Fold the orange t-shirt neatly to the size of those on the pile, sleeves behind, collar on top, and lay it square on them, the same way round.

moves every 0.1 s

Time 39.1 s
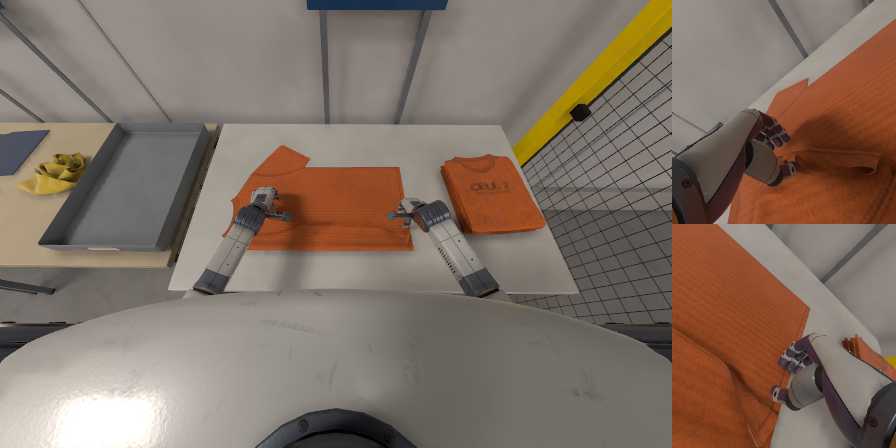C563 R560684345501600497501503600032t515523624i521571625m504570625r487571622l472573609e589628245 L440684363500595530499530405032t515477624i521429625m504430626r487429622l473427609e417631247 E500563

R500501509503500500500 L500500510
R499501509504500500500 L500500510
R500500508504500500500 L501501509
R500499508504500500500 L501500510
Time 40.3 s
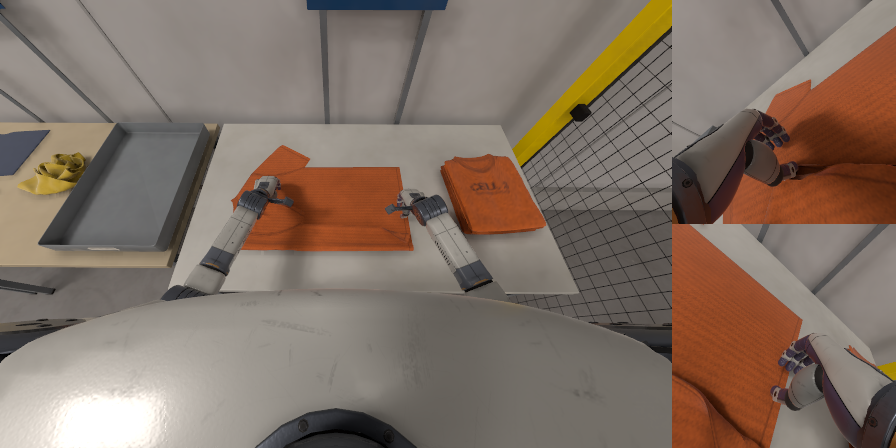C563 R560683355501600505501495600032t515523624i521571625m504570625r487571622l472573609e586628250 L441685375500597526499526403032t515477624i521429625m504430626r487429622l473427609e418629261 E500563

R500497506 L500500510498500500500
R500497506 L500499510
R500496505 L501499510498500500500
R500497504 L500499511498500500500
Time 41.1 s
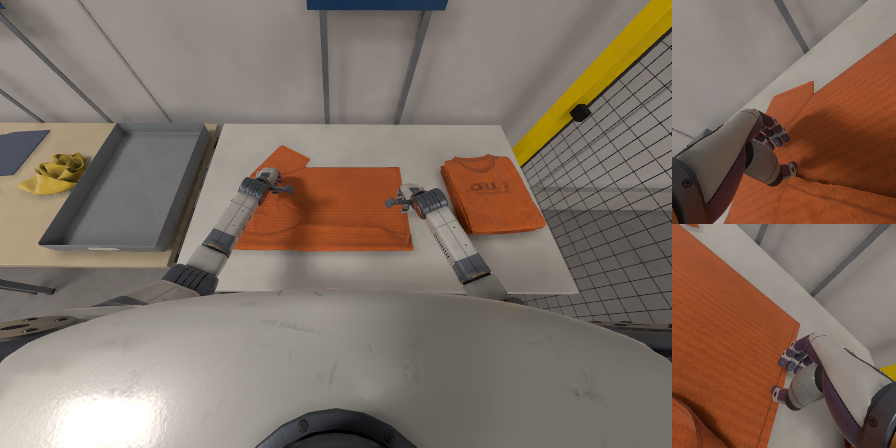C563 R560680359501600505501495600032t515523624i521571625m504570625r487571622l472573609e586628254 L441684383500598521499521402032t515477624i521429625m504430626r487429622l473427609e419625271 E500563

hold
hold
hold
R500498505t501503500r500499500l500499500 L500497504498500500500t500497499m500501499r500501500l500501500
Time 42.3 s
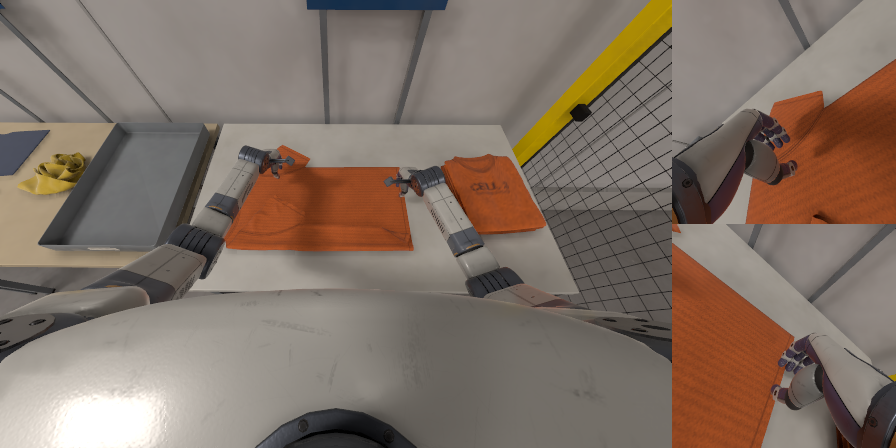C563 R559676374501600503500497600030t515525624i521569625m504569625r487570622l472572609e583625268 L441677397500600505499505400030t515475625i521431625m504431626r487430622l473428609e423615289 E500563

R500496514 L501493512496500500500
R500498508 L500496507
hold
L500499500
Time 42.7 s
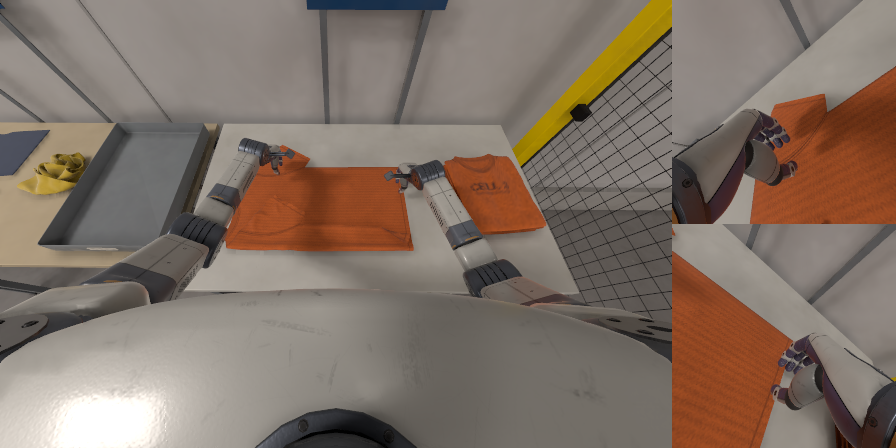C563 R559675377500600502501498600030t515525624i521569625m504569625r487570622l472572609e582623272 L442675399500600502499502400030t515476624i521431625m504431626r487430622l473428609e425612294 E500563

L500499500500500500500
L500500500
hold
R500499500
Re502504500 Le497504499
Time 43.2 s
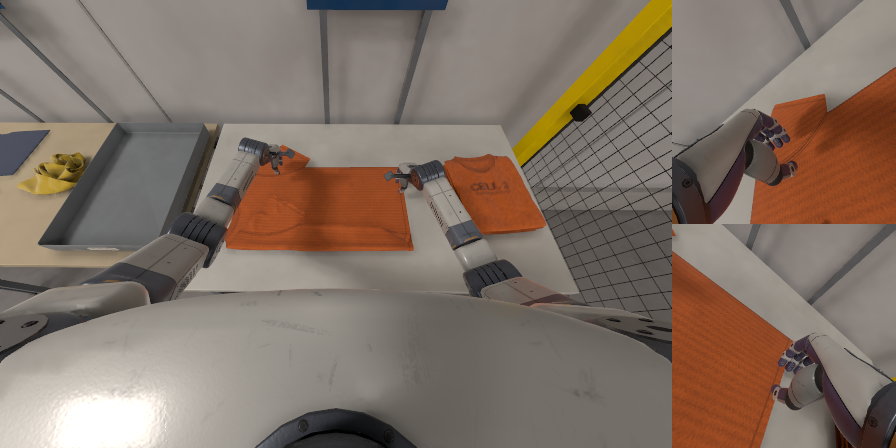C564 R559675377500600503501497600030t515525624i521569625m504569625r487570622l472572609e582623272 L442675399500600502499502400030t515476624i521431625m504431626r487430622l473428609e425612294 E500563

Re502507500 Le496508499
Re503510500 L500499500e495511499
Re503510501 Le496512499
Re503512501 Le496514499
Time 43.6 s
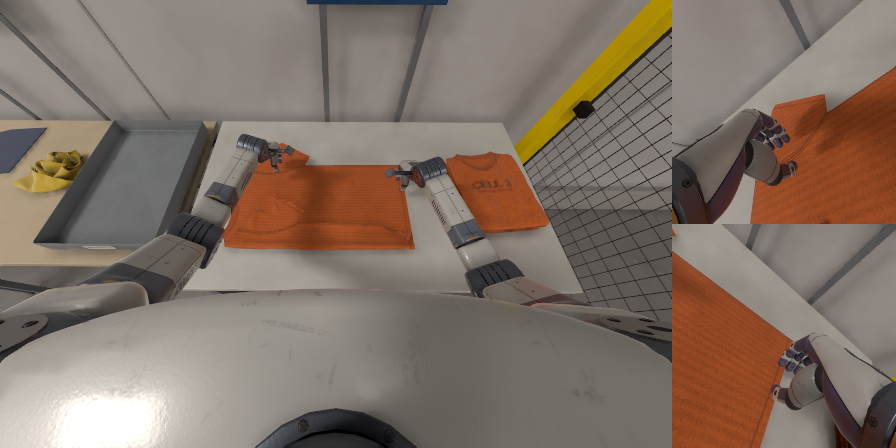C563 R559671377500600503501497600030t515525624i521569625m504569625r487570622l472572609e583623272 L442671399500600502499502400030t515476624i521431625m504431626r487430622l473428609e424612294 E500563

Re503514501 Le495515499
Re504515502 Le494517499
Re504517503 Le495518500
Re504518503 Le495519500
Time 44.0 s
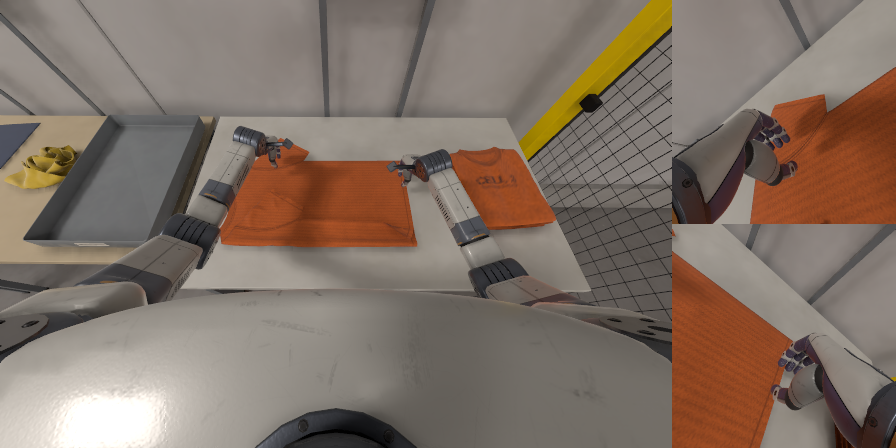C563 R559664377500600503501497600030t515525624i521569625m504569625r487570622l472572609e585622273 L442664399500600502499502400030t515476624i521431625m504431626r487430622l473428609e422612294 E500563

Re504519504 Le495519501
Re504518504 Le495519501
Re504518504 Le495518502
Re504518505 Le496518502
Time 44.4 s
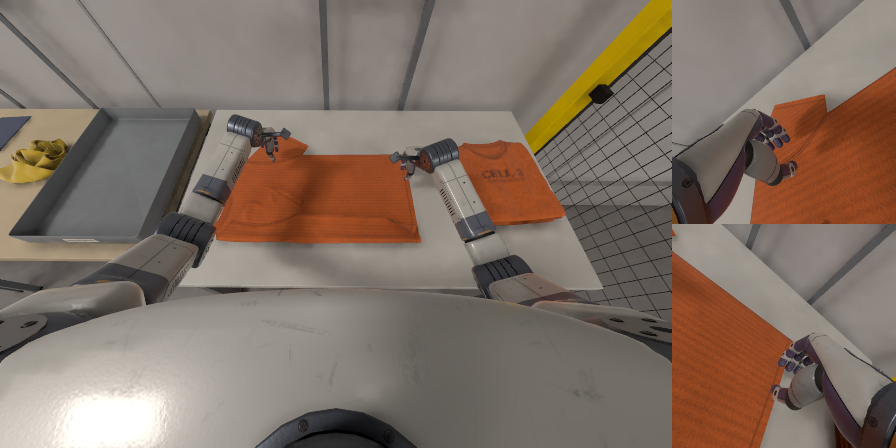C563 R559655377500600503501497600030t515525624i521569625m504569625r487570622l472572609e586621274 L442655399500600503499503400030t515476624i521431625m504431626r487430622l473428609e420610294 E500563

Re503518505 Le496518503
Re503518506 Le496518503
Re503518506 Le496518503
Re503518506 Le497518504
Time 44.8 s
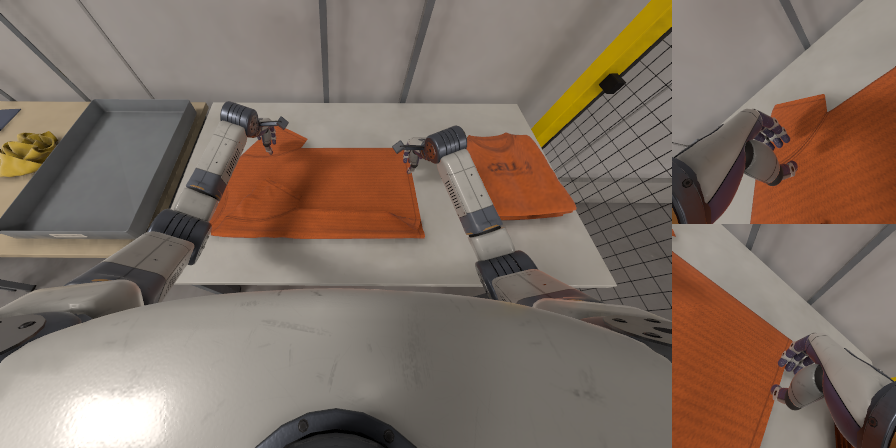C563 R559646377500600503500497600030t515525624i521569625m504569625r487570622l472572609e588619276 L442646399500600503499503400030t515476624i521431625m504431626r487430622l473428609e418609295 E500563

Re502517507 Le497517504
Re502517507 Le497517504
Re502517507 Le498516504
Re502515507 L500500500e498515504
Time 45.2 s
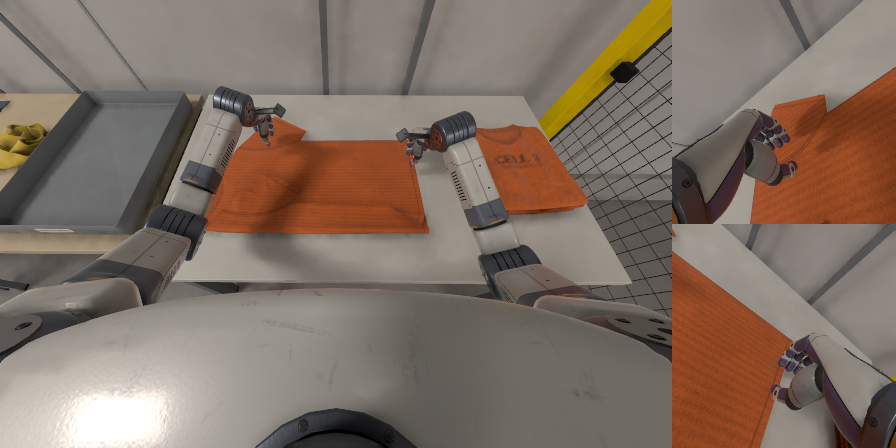C563 R559637377500600503501497600030t515525624i521569625m504569625r487570622l472572609e588617279 L442637399500600503499503400030t515476624i521431625m504431626r487430622l473428609e417607297 E500563

Re501513506 Le498512504
R500501500e501510505 Le499510503
Re501508504 L500501500e499508503
Re501507503 Le499506502
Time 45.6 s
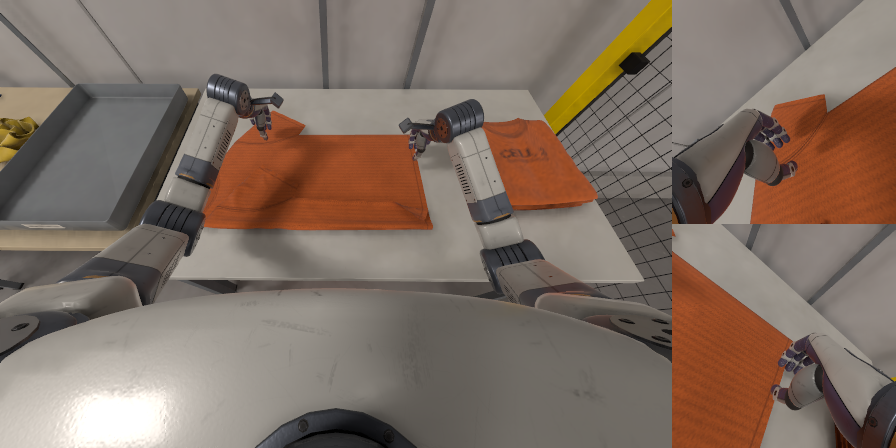C563 R559631377500600503500497600030t515525624i521569625m504569625r487570622l472572609e589615281 L442631399500600502499502400030t515476624i521431625m504431626r487430622l473428609e416605298 E500563

hold
hold
Re500502501 Le500502500
hold
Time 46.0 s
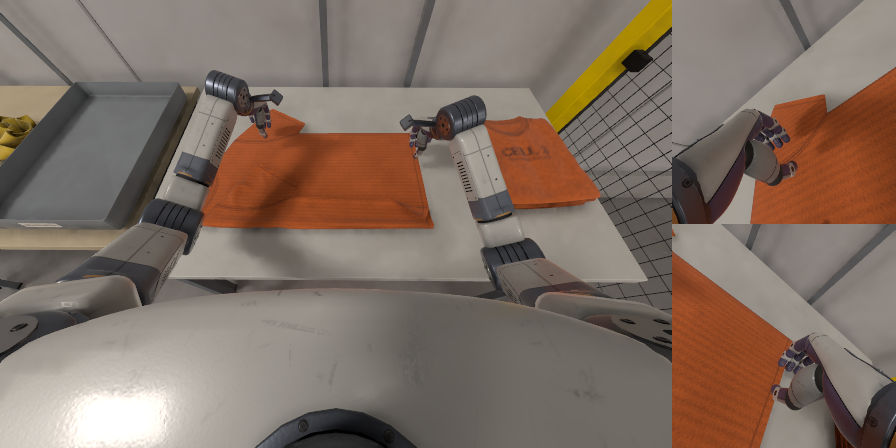C563 R559629377500600503500497600030t515525624i521569625m504569625r487570622l472572609e589615281 L442629399500600502499502400030t515476624i521431625m504431626r487430622l473428609e416604299 E500563

hold
L500500500
hold
hold
R499501500 L498501499 B500500499
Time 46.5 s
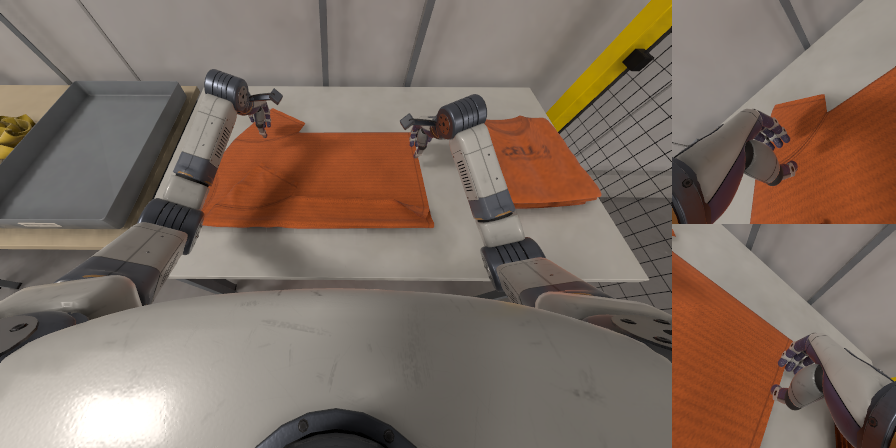C563 R559629377500600503500497600030t515525624i521569625m504569625r487570622l472572609e589615282 L442629399500600502499502400030t515476624i521431625m504431626r487430622l473428609e416604299 E500563

R496501501 L495501498 B500500497
R493500503500499500500 L492500497500499500500 B500500494
R489500504500498500500 L488500496500498500500 B500500491
R486500505500497500500 L484500495500497500500 B500500488
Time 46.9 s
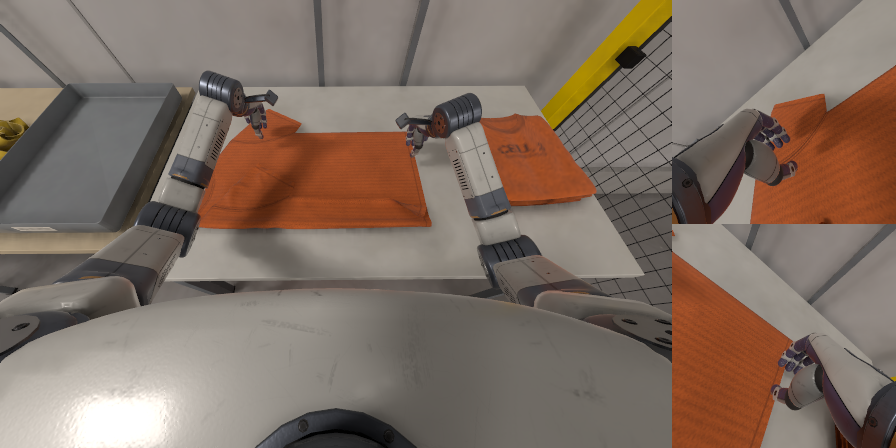C563 R556629378500600502499498600030t515525624i521569625m504569625r487570622l472572609e587614283 L438629398500600502501502400030t515476624i521431625m504431626r487430622l473428609e414605297 E500563

R483500506500497500500 L481500494500497500500 B500500485
R480500507500497500500 L478500492500496500500 B500500483
R477500508500496500500 L475501490500496500500 B500500481
R475500508500495500500 L473500489500496500500 B500500479
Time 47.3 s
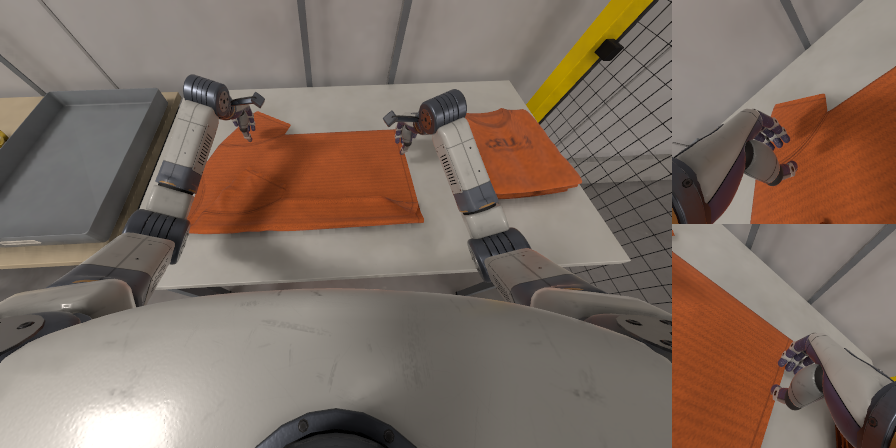C563 R548629381500600502494498600030t515525624i521569625m504569625r487570622l472572609e583614287 L429629394500600503506503400030t515476624i521431625m504431626r487430622l473428609e409606293 E500563

R473500508500495500500 L472500488499495500500 B500500478
R472500507500495500500 L471500488500495500500 B500500477
R472500507501495500500 L470501487500495500500 B500500477
R472500506500495500500 L471500486500495500500 B500500477
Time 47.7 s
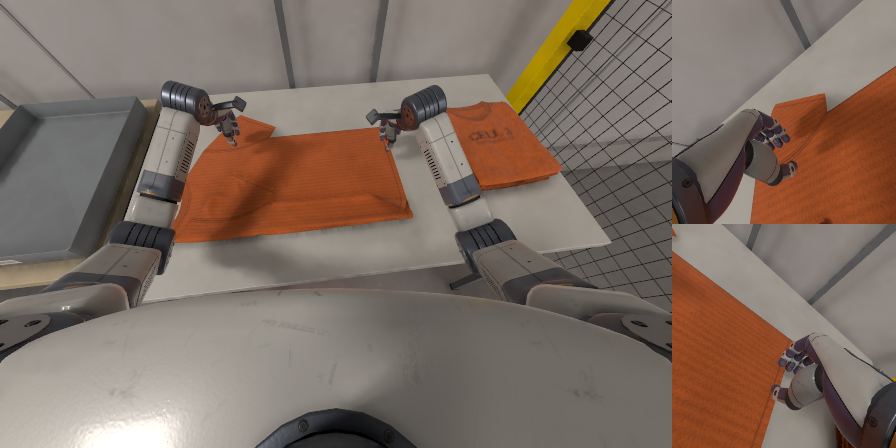C563 R536629384500600503486497599030t515525624i521569625m504569625r487570622l472572609e576613291 L417629389500600502513502401030t515476624i521431625m504431626r487430622l473428609e402607287 E500563

R473500506500495500500 L471500486500495500500 B500500477
R473500505500495500500 L473500486500496500500 B500500477
R475500505500496500500 L475501486500496500500 B500500479
R476500504500496500500 L477500487500496500500 B500500481
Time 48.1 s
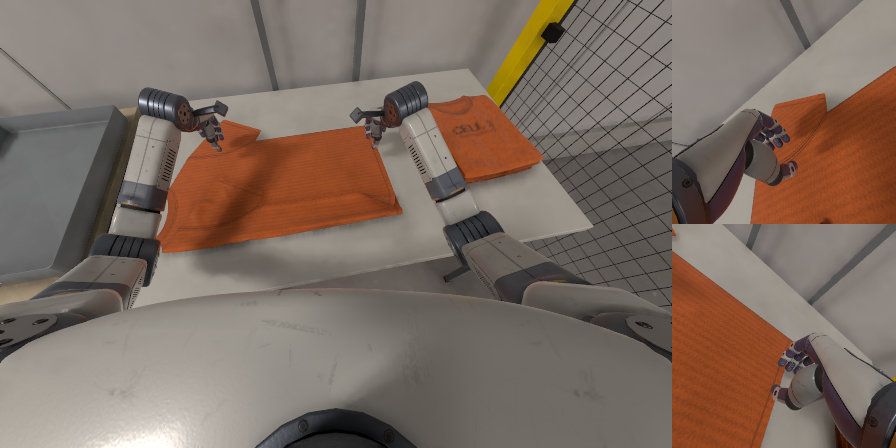C563 R526629386499600502480498598030t515525624i521569625m504569625r487570622l472572609e570611295 L406629384499600503519503402030t515476624i521431625m504431626r487430622l473428609e396608281 E500563

R478500503500497500500 L479500488499496500500 B500500483
R482500502500497500500 L482500489499496500500 B500500485
R485500502500497500500 L486500491500497500500 B500500487
R489501502 L489500493 B500500490
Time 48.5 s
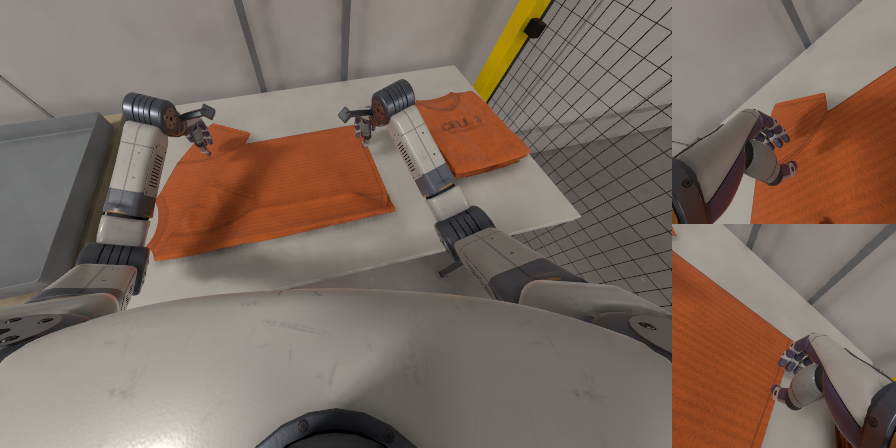C563 R519629387500600502476498597030t515525624i521569625m504569625r487570622l472572609e566610297 L399629380499600502524502403030t515476624i521431625m504431626r487430622l473428609e393608277 E500563

R492500501 L492500495500499500500 B500500493
R495500500501499500500
R498500500 L498500499
hold
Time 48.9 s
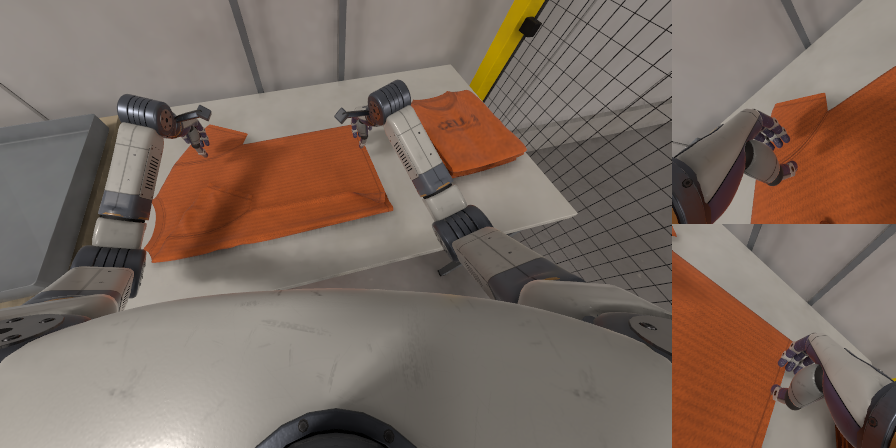C563 R517629387500600503475497597030t515525624i521569625m504569625r487570622l472572609e565610297 L397629379499600502525502403030t515476624i521431625m504431626r487430622l473428609e392608276 E500563

hold
hold
R499501504 L499501505
R498502508e502493507 L498502511
R497503513e504488510 L497503516
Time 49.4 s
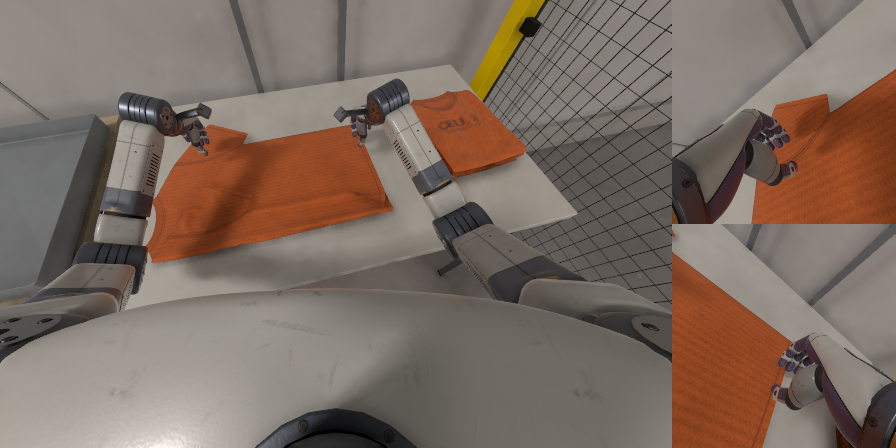C563 R517629389500600503475497597030t515525624i521569625m504569625r487570622l472572609e565609298 L397629381499600502525502403030t515476624i521431625m504431626r487430622l473428609e393607278 E500563

R497504515e501488511 L496504518
R496505517 L495504521
R496505517 L495505522
R496504519 L495505524
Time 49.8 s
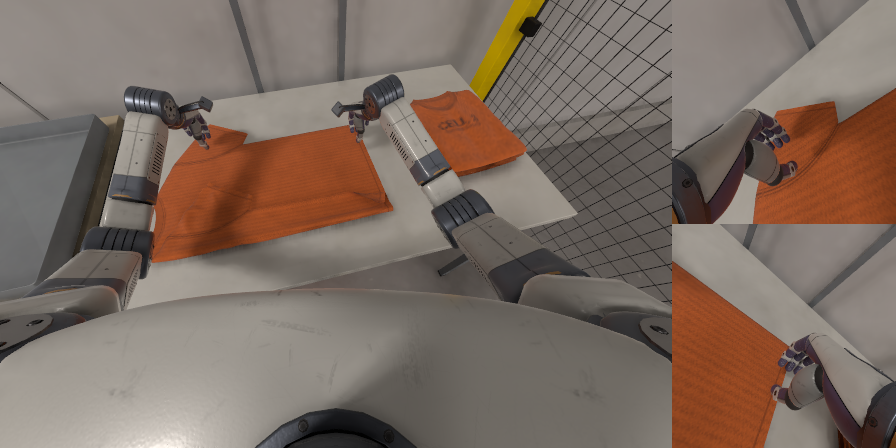C563 R515631396500600503475497597030t515525624i521569625m504569625r487570622l472572609e564605303 L395631390499600502525502403030t515476624i521431625m504431626r487430622l473428609e396605285 E500563

R496505520 L495506524
R495505521 L494505526
R496505520500501500500 L494505525501500500500
R496505519 L494504525
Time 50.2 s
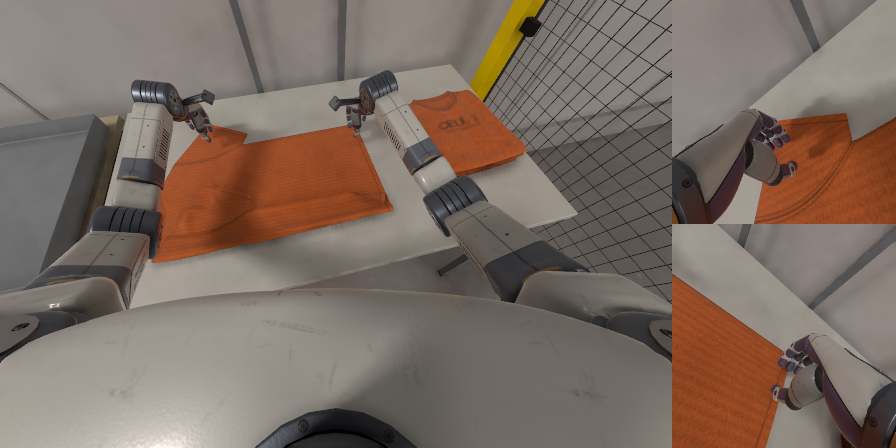C563 R513634404500600502476498597030t515525624i521569625m504569625r487570622l472572609e558599307 L393634400500600502525502403030t515476624i521431625m504431626r487430622l473428609e400600293 E500563

R496504518 L495505523
R496504517 L495504521
R497504516 L496504519
R497504513 L496503517
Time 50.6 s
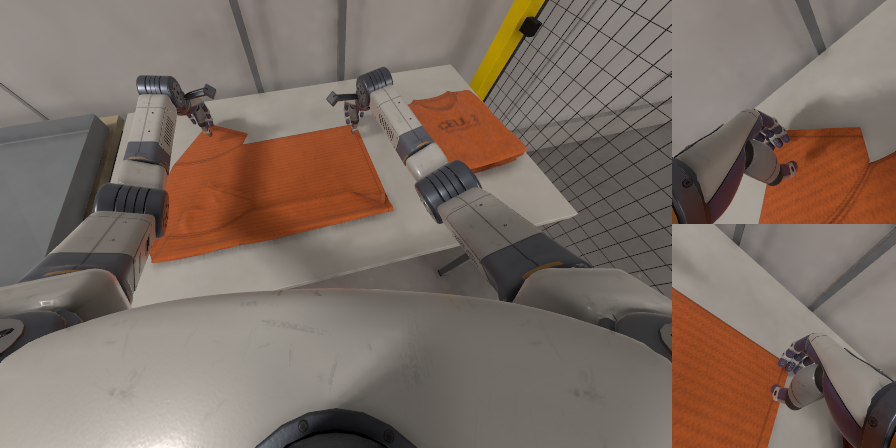C563 R512635411500600502476498597030t515525624i521569625m504569625r487570622l472572609e553593311 L391635408500600502524502403030t515476624i521431625m504431626r487430622l473428609e405594301 E500563

R497503511 L497503514
L498501508
hold
R500500500 L500500500
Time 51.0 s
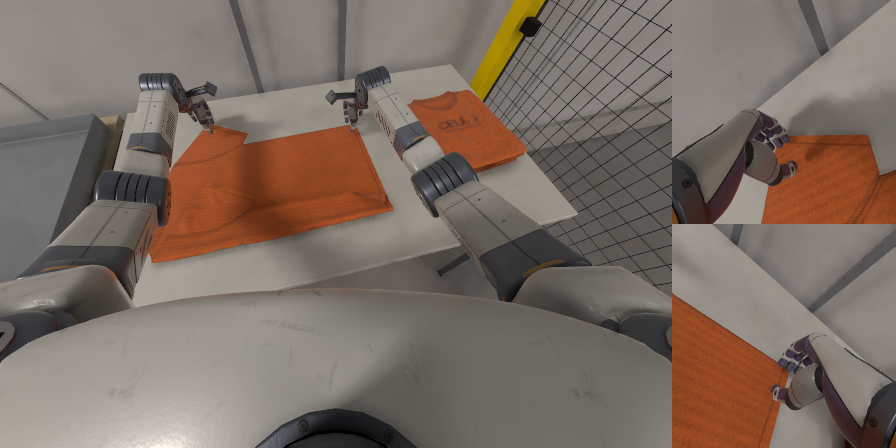C563 R511636413500600502476498597030t515525624i521569625m504569625r487570622l472572609e550590313 L390636411500600502525502403030t515476624i521431625m504431626r487430622l473428609e407590305 E500563

hold
hold
R500505501 L500505501
R500509501 L500510502
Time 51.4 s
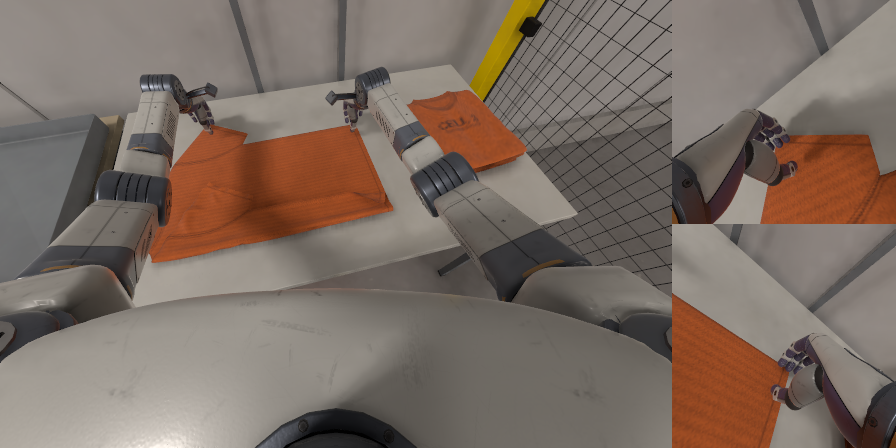C563 R511637414500600503476497597030t515525624i521569625m504569625r487570622l472572609e549589313 L390637412500600502525502403030t515476624i521431625m504431626r487430622l473428609e408590305 E500563

R500512502e500496502 L499512504
R500511502e501494503 L499511504
R501506502
L501503500
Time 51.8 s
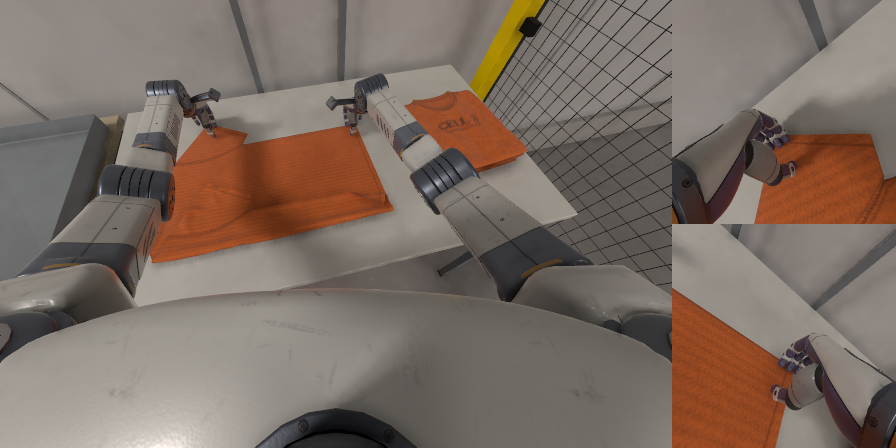C564 R511641414500600503476497597030t515525624i521569625m504569625r487570622l472572609e549588313 L390641413500600502525502403030t515476624i521431625m504431626r487430622l473428609e410588307 E500563

hold
hold
R500501500
R500502500
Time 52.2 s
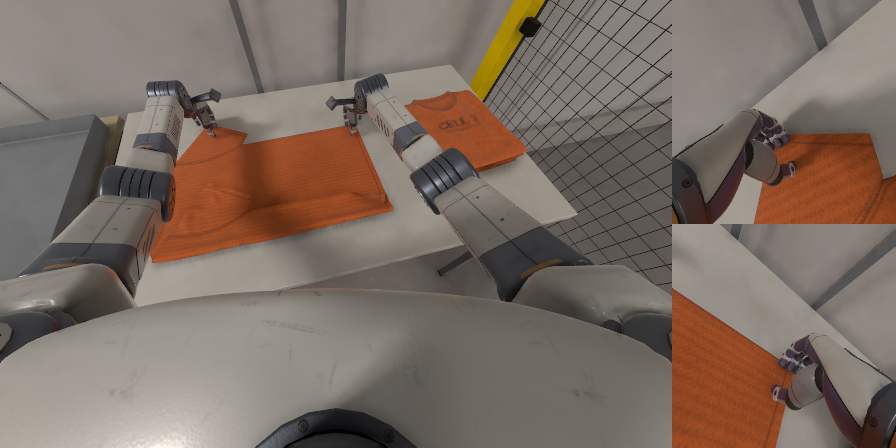C563 R511641414500600503476497597030t515525624i521569625m504569625r487570622l472572609e549588314 L390641413500600502525502403030t515476624i521431625m504431626r487430622l473428609e410588307 E500563

R500503500 L499502500
R500503500 L499503500
R500503500 L500504501
R500503500 L501503501
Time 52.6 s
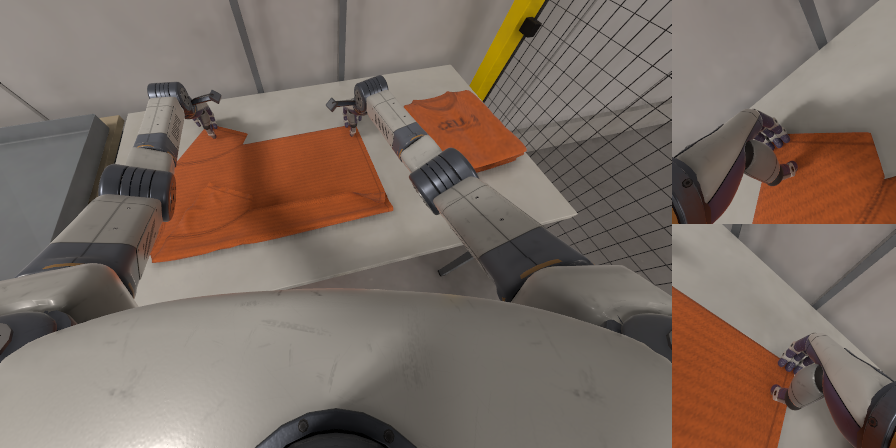C563 R511642414500600503476497597030t515525624i521569625m504569625r487570622l472572609e549588314 L390642413500600502525502403030t515476624i521431625m504431626r487430622l473428609e410588307 E500563

R500504500 L500504500
R500504500 L500504500
R500505500 L500505500
R500505501 Lm500499499
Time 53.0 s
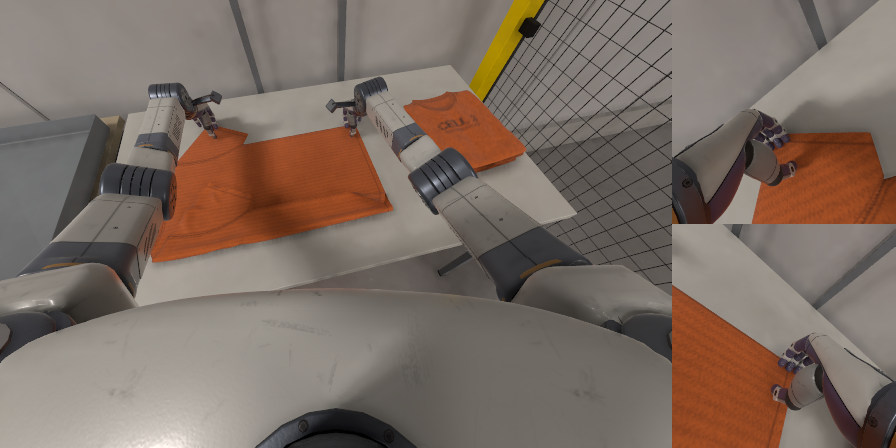C563 R511642415499600503476497597029t515525624i521569625m504569625r487570622l472572609e548588314 L390642413500600503525503403030t515476624i521431625m504431626r487430622l473428609e410588308 E500563

R500505501
Rt501499501
Rt501502500r500495500l500495500
Rt501507499i500497500m500499500
Rm500498500
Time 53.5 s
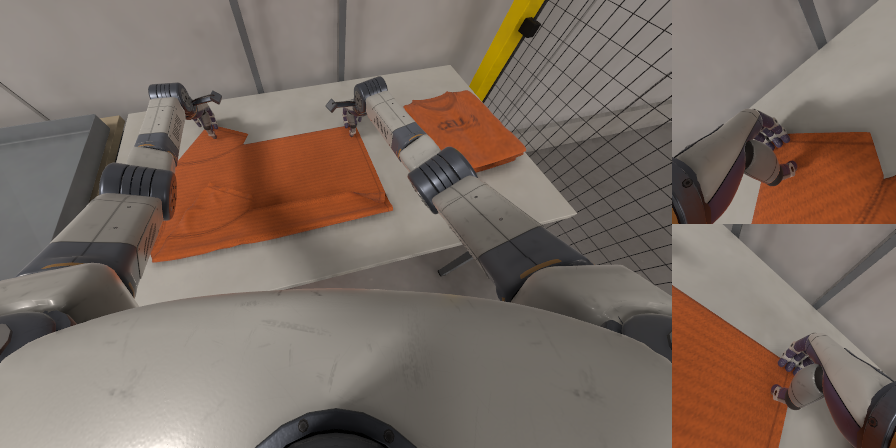C563 R511642415499600503476497597028t515526624i521569625m504569625r487566622l472568609e548588314 L390642413500600503525503403030t515475624i521431625m504430625r487430622l473428609e410588308 E500563

Rt501505499r500498500l500498500
Rt500502500r500498500l500498500
Rt501508498i500495499m500497499r500498500 Lt501496500i500504500m500504500r500506500l500505500
R501505501t502519494i499489497m500494498
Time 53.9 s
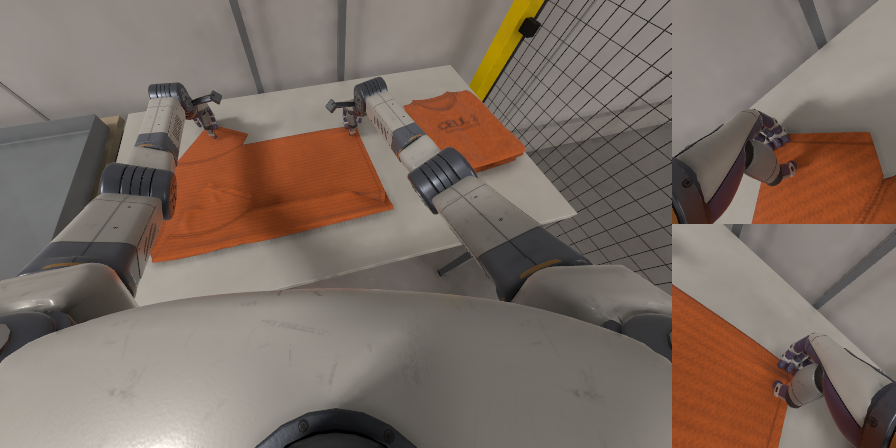C563 R511643415499600503476497597017t515533622i521564625m504566624r487563622l472565609e548588314 L390642413500600502525502403027t515475624i521433625m504432625r487433622l472430609e410588308 E500563

R501506501t504529488i499484495m500491497r500498500l500499500 Lt500496500r500506500l500505500
Rt503524490i499487496m500492498r500498500l500498500 Lt500496500i500504500m500504500r500506500l500505500
Ri500489496m500493498r500497500l500497500 Lt500496500i500504500r500506500l500505500
Rt502517492i500487496m500495499r500497500l500496500 Lt500496500i500504500m500504500r500506500l500505500
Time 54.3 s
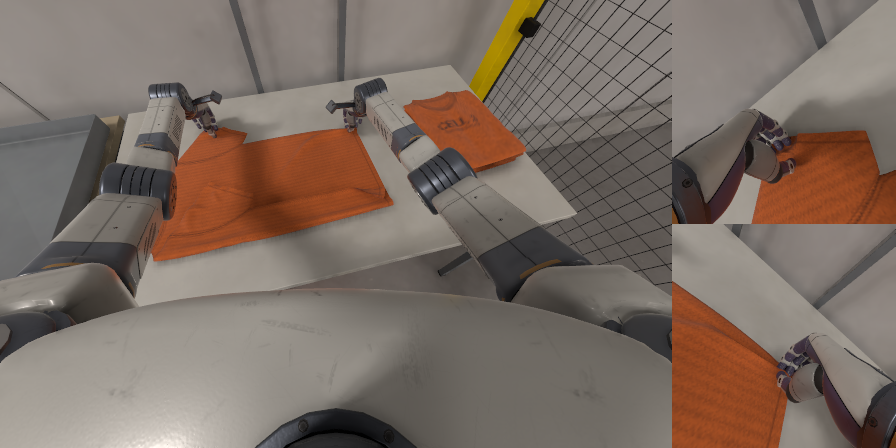C563 R511643415499600503476497597000t517546619i521559624m504558622r487560622l472563609e548588314 L390642413500600503525503403019t515471624i521438625m504437625r487441622l472437609e410588308 E500563

R500505501t502517491i500486495m500495499r500497500l500496500 L499506501t500495500i500504500m500504500r500506500l500505500
Rt502518491i499485495m500495499r500497500l500497500 Li500504500m500504500r500506500l500505500
R500506500499500500500i499485495l501497500 Lt501495500i500504500m500504500r500506499l500505500
Rt502519491i499484495m501496499r500498500 Lt501495500i500504500m500504500r500506499l500505500
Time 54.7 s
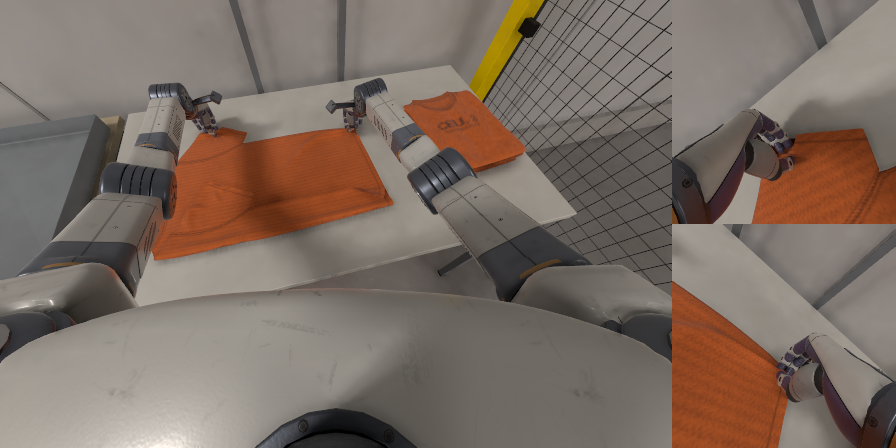C563 R511643415499600503476497597000t516546620i521559624m504556623r488557621l472559609e548588314 L390642413500600503525503403010t515467625i521442625m504441625r487448622l472443609e410588309 E500563

Rt502520490i499483494m501495499r500498500l500498500 Lt501495500i500504500m500504500r500506500l500505500
Rr500498500l500498500 Lt500494500i500505500m500504500l500505500
Rt503521489i499482493m500494498r500498500l500498500 Lt500494500i500505500m500504500l501505500
R501506501r500498500l500498500 Lt500494500i500505500m500504501l501504500
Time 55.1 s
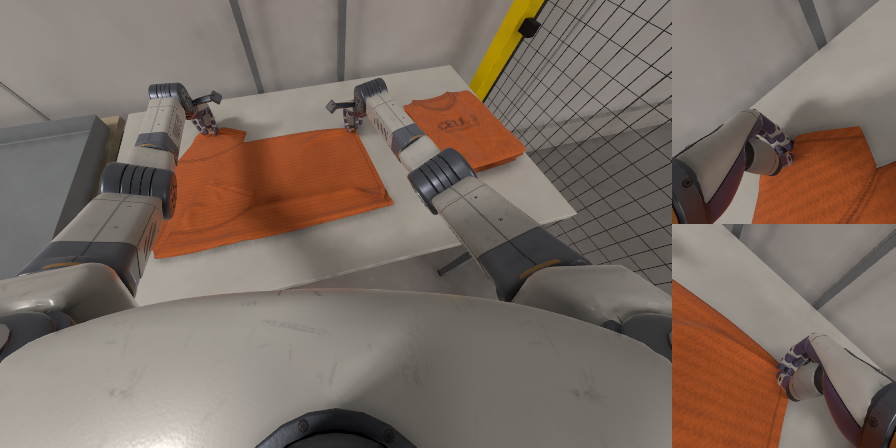C563 R511643415499600503476496597000t516546620i520559625m504555623r488555622l473556609e548588314 L390642414500600503525503403001t515462625i521447626m504446625r487453622l472449609e410588309 E500563

Rt503522489 Lt500493499i500505499m500505500
Ri500481493m501494498 Lt500496500i500506499m500505500
Rr500499500l500499500 Lt501496499i500504499
Rt503523488m501493497 L499506500t502483494i499509497m500504498
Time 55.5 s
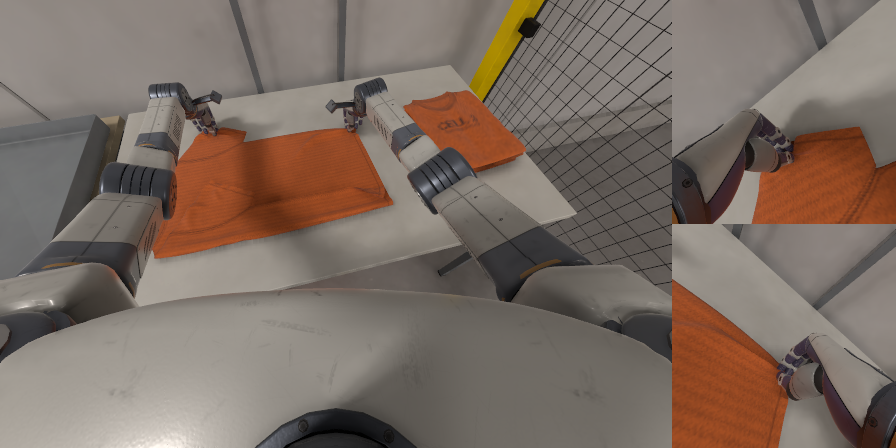C563 R511643415499600503476497597000t516546621i519559625m504555624r488553622l472555609e548588315 L390642414500600503524503403000t515462626i522449626m504450626r487453622l473451609e410588309 E500563

Ri501480492m500493497r500498500l500499500 Lt504469486i498516493m501507495
Lt505460479i497521490m501510494
Rl500499500
Rm501492497 L499506501t506462480m500510495
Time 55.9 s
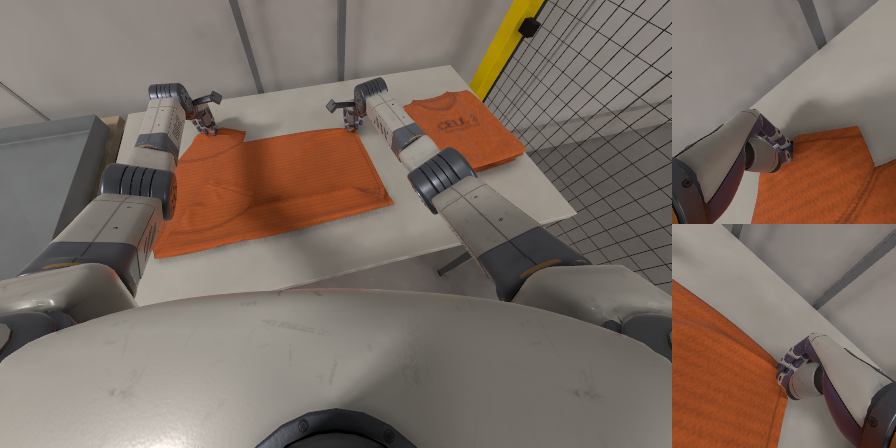C563 R511643415499600503476497597000t516546621i520559625m504555624r488552622l472554609e548588314 L390642413500600503525503403000t514459625i521449626m505449625r487453622l473451609e410588308 E500563

R501506500t503524487
hold
Ri500479492
L499506500
